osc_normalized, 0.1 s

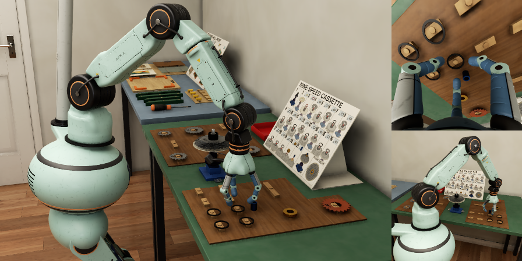R 294 -428 47, 0 1 -100, 95 31 0, 54, tips 0 -35 146, 30 17 146, -30 18 146. Base. Camera -362 -1550 718, 40 86 -33, 91 -42 -1

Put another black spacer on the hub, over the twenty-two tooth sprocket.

[-0.002, -0.002, -0.044, 0.000, 0.000, 0.017, 0.24, 0.000, 0.000, 0.000, 0.000, 0.000, 0.000, 0.000, 0.000, 0.000, 0.000, 0.000, 0.000]
